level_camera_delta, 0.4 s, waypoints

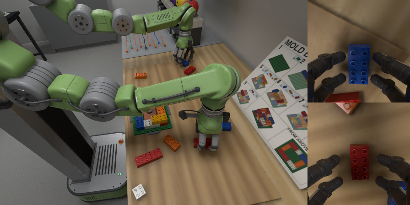R 131 497 293, 0 100 0, 11 0 99, 51, tips 19 -33 147, 18 33 147, -18 33 147, -18 -33 147. L 131 516 834, 0 100 0, 83 0 56, 38, tips 19 27 147, 18 -27 147, -18 -27 147, -18 26 147. Base. Camera 1356, -7 72 69, 100 9 0

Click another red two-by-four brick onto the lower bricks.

R499500500500498500501t500500500i500500500m500500500r500500500 L499506501500500500473t500469487i500542480m500542480r500458480 B500500500
